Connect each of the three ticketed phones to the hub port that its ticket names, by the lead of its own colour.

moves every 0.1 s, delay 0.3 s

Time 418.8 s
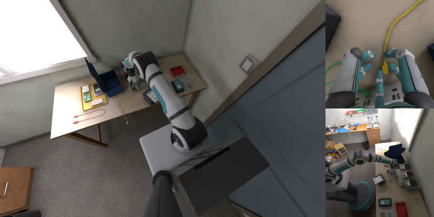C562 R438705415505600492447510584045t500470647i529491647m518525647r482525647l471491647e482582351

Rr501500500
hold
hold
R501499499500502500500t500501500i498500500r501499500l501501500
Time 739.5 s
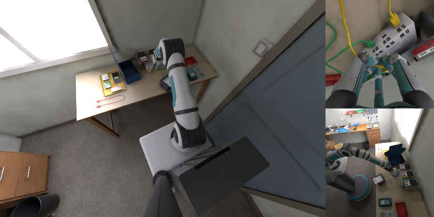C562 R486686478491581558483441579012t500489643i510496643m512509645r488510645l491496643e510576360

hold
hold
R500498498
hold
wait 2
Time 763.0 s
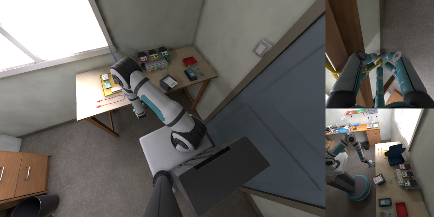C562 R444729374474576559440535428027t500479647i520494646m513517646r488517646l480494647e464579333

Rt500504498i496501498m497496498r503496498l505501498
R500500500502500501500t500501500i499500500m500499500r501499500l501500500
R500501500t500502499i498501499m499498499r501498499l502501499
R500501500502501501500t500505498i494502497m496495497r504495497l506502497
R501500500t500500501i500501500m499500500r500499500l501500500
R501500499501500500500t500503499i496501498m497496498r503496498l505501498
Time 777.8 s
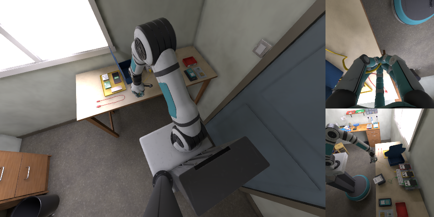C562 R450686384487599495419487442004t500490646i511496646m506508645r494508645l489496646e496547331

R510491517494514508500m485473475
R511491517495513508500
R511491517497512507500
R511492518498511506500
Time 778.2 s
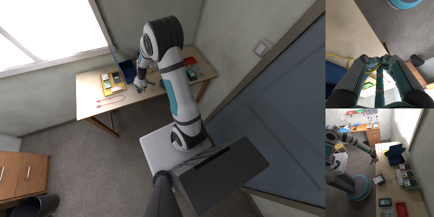C562 R453681390474596490412472462004t500490646i511496646m506508645r494508645l489496646e501547334

R511492518499510505500
R511493519500510504500i462509465r515473475
R510493520500510503500
R511494521500511503500
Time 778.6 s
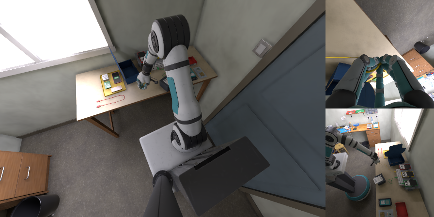C562 R457678398464593491410463479004t500490646i511496646m506508645r494508645l489496646e506547337

R512494521501512503500
R512494520501512502500
R508495513500509501500
hold
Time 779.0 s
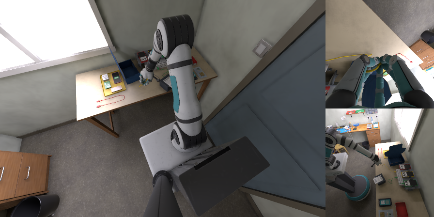C562 R461676407459591498409459493004t500490646i511496646m506508645r494508645l489496646e510548338

R501499500m486473476r514473476l540507463
hold
hold
hold
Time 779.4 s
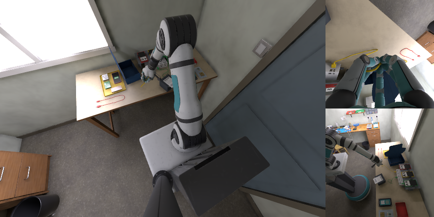C562 R463675411458591501409458501004t500489646i511496646m506508645r494508645l489496646e511548339

hold
R500499498
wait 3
R506497509500506501500
R511495519500512502500
R514494522500515503500i461509465m487474477r513473477
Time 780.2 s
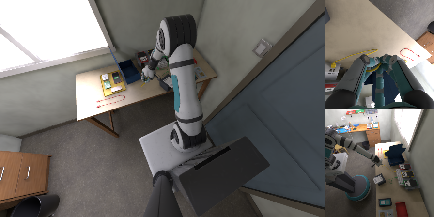C562 R463675411458591501409458501004t500489646i511496646m506508645r494508645l489496646e511548339

R513494522500516503500
R511493521501515502500
R510493521501515501500
R509494520500514501500
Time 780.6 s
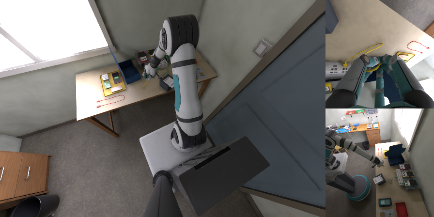C562 R467673420456589510413455519004t500489646i511496646m506508645r494508645l489496646e513548340

R507494519500514502500
R506494520501514502500
R506494521500515501500
R507494523500515501500
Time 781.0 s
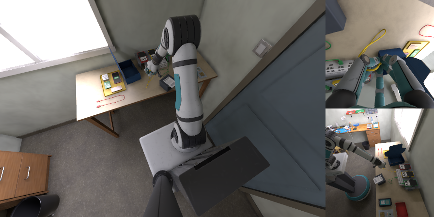C562 R471670429457588519420453537004t500489646i511496646m506508645r494508645l489496646e515549341

R507495524501516501500
R509496525501517500500
R509497524501517500500t500527479i461508464m487474478r513474478l540507462
R511500522501517501500
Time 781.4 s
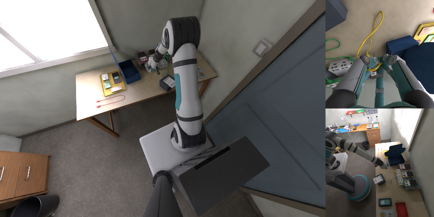C562 R473668438460588528429452552004t500489646i511496646m506508645r494508645l489496646e515550342

R512504519501516501500
R513508516502515500500
R514512513502514500500
R515513512503514500500
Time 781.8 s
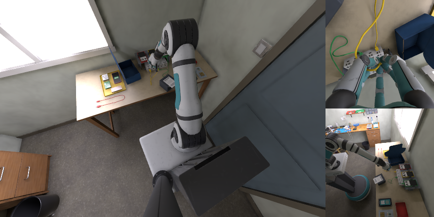C562 R478668449468587537445451567004t500490646i511496646m506508645r494508645l489496646e515552345

R515513512504513500500
R514513512505512500500
R514512513507511500500
R514511514508510500500m488474478r512474478
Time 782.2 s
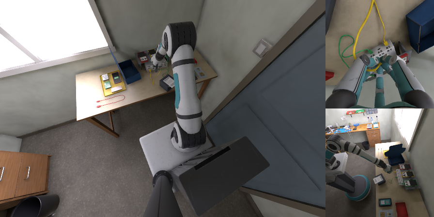C562 R484674455477586546460448576004t500490646i511496646m506508645r494508645l489496646e514556348

R513510514509509500500
R511509514509508501500
R510508514510507502500
R509506513511506502500
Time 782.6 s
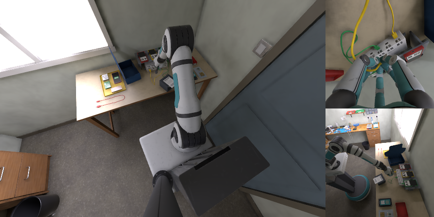C562 R490679462485580558472441576004t500490646i511496646m506508645r494508645l489496646e514560351

R507504511511504503500
R504503510511503503500
R503502510510502503500m488474479r511474479
R501502508510501503500
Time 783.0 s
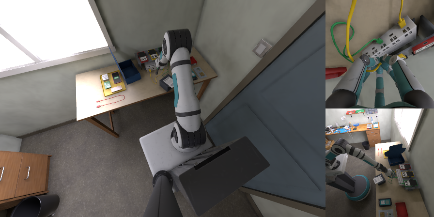C562 R494682469489569571482428567004t500490646i511496646m506508645r494508645l489496646e514565355

R500501507510501504500
R499500505510500504500
R498500504509500503500
R497499503508499503500
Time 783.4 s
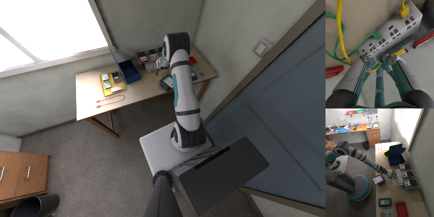C562 R494683473488559580486419557004t500489646i511496646m506508645r494508645l489496646e514568357

R496499502507498504500
R496499501507498504500
R496499500507498503500
R496499499506498503500
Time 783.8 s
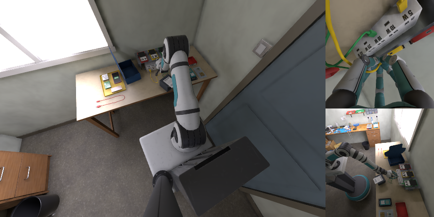C562 R492683475484546587491411545004t500489646i511496646m506508645r494508645l489496646e514573359

R496498498505498503500m489475480r511475480l541507461
R496498498505498503500
R496499498505497503500
R496499498505497503500
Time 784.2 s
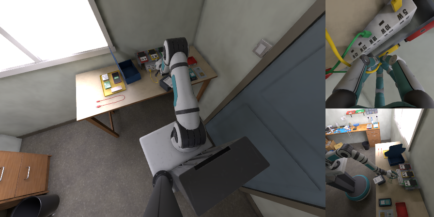C562 R490682476479538590494407537004t500489646i511496646m506508645r494508645l489496646e514576361

R496498498504498503500
R497498498
R499499498
hold
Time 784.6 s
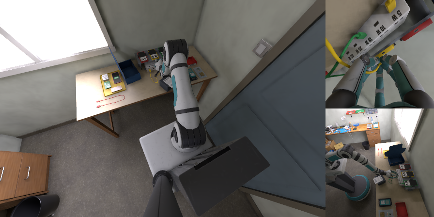C562 R488682475475531592497405531004t500489646i511496646m506508645r494508645l489496646e514578362

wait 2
R500499501501499500500
R500500503
R500502504502499501500i460508463m490475480r510475481
R499502505503499501500
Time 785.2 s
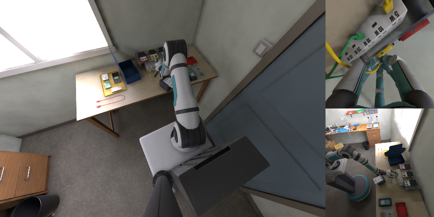C562 R488682475474530592497405530004t500489646i511496646m506508645r494508645l489496646e514578362

R498502506503498501500
R498502507503498501500
R498503507503498502500
R498502507503498502500
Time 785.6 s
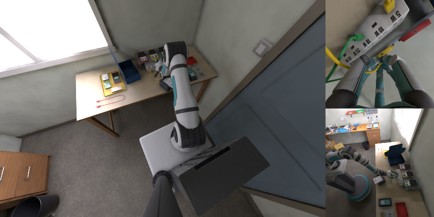C562 R487683477473527592497404528004t500489646i511496646m506508645r494508645l489496646e514581363

R499501506503498501500
R499500505503499501500
R500501503
R500500502501499500500
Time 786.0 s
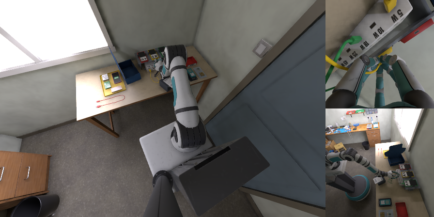C562 R486684481469522592499403523004t500490646i511496646m506508645r494508645l489496646e515587365

hold
hold
hold
hold
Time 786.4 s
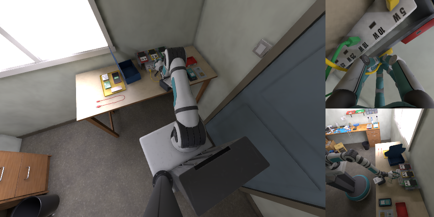C562 R485685482468520593499402521004t500490646i511496646m506508645r494508645l489496646e515589366

R500499499
hold
Ri460507463m491475481r509476482l541507460
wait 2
R500499500
R500499501
R500499501
R500498501
R499498501
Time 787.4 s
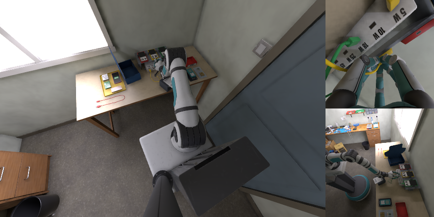C562 R485685483467520592499402521004t500489646i511496646m506508645r494508645l489496646e515589366

R499499501
R500499501
R500499501
R500499501
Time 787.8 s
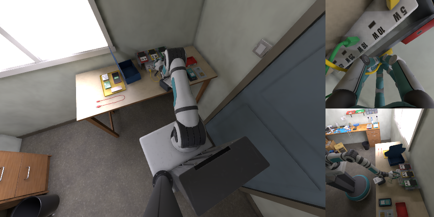C562 R485685483467520592499402521004t500489646i511496646m506508645r494508645l489496646e515589366

R500499501
R500499502
hold
hold
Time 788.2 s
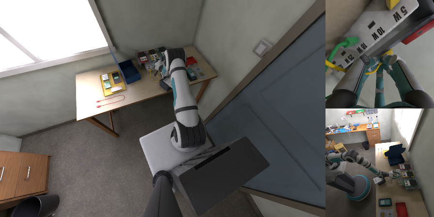C562 R485685484467520592499402521004t500489646i511496646m506508645r494508645l489496646e514590367

hold
hold
Rm492476482r508476483l541506460
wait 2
R499498502
hold
R499498503
hold
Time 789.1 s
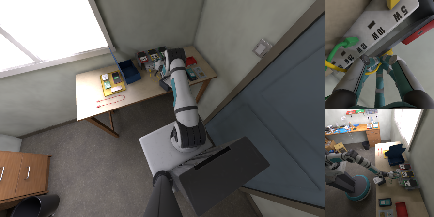C562 R484685484467520592499402521004t500489646i511496646m506508645r494508645l489496646e514590367

R499498504
hold
R498498505
hold
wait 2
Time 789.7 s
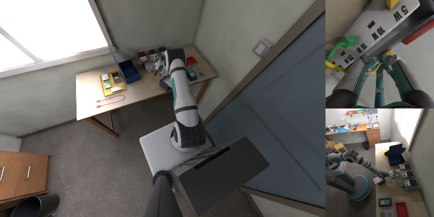C562 R484685485467520592499402521004t500489646i511496646m506508645r494508645l489496646e514591367

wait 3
R498498505
R498498506t501528478i460507462m493476483r507477484l541506459
R498498507
R498498507
R497497508t500527480i463512467m479473470r521472469l536513467
R497497509
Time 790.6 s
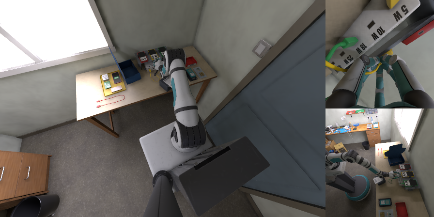C562 R484685485467520592499402521004t500489646i511496646m506508645r494508645l489496646e514591367

R497497509
R497497510
hold
R497497508
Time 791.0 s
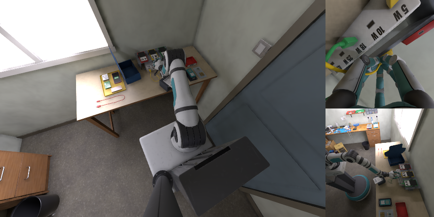C562 R484685486467520592499402521004t500490645i511497646m506508645r495508645l489497646e514591367

R497497509
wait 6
R497498507
R498498506
R499498503
R500498501
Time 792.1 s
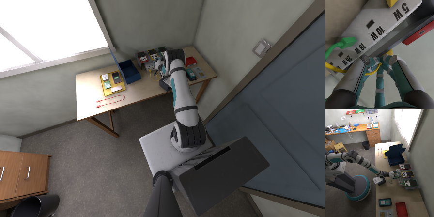C562 R484685487467520592499402521004t500490645i511497646m506508645r495508645l489497646e514592368

R500499500
R501499499
R501499498
hold
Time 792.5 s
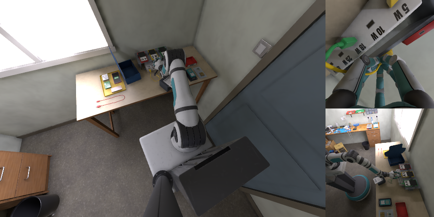C562 R484685486467520592499402521004t500490645i511497646m506508645r495508645l489497646e514591367

R501499498
hold
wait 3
Rt500514491i479506486m489484487r511484487l521506486
R501499499t500501500i499500500m500499500r500499500l501500500
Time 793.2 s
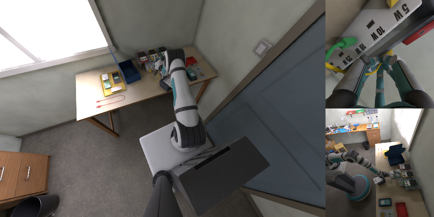C562 R484685485467520592499402521004t500490645i511497646m506508645r495508645l489497646e514591366

Rt500499500i501500500m500501500r500501500l499500500
Rr500500499
R501499499t500500499i500500499m500500499r500500499l500500499
R501498497t500500499m500500499l500500499
R502497495t500496499i504498499m502503499r498503499l496498499
R502497494t500498500i501499499m501501500r499500500l498499499
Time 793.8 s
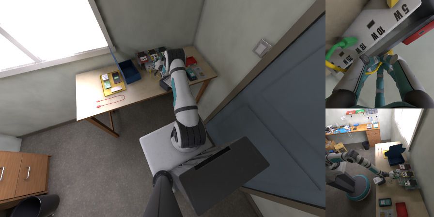C562 R484685485467520592499402521009t500488646i514496647m507510646r493511646l487497647e514591367

R503497493t500495500i504498500m502503501r497503501l495498500
R503497492t500493501i506498501m504506501r495506501l494498501
R503496491t500490501i509497501m506509501r493509501l491497501
R503496490t500489500i510496500m508510500r492510500l490496500
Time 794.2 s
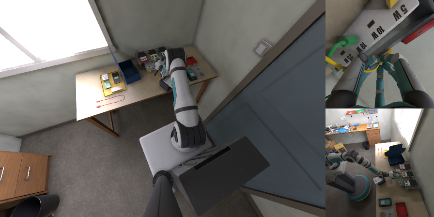C562 R485684484467520592499402521013t500485646i516495646m508512645r492512645l485496646e515589366

R502494490t500488500i511496500m508511500r492510500l489496500
R502494491t500492500m506507500
R500492491
R499491491
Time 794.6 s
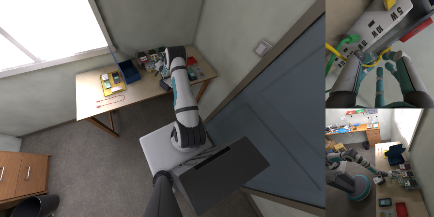C562 R486683480468520592499402521036t500473646i525492646m515521646r485521646l475492646e515585365

R497490491
R496489493
R495488493
R495487492
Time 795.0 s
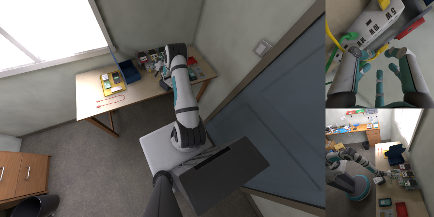C562 R486681476468520592499402521049t500467646i531490647m519526646r481526646l469490647e515582364

R495487492
R495488492
R496489493
R498491495
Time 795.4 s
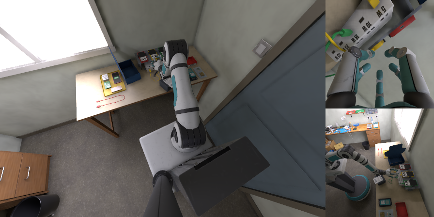C562 R484676474468520592499402521050t500467647i531490647m520526646r481526646l469490647e514577362

R499494497
hold
hold
hold
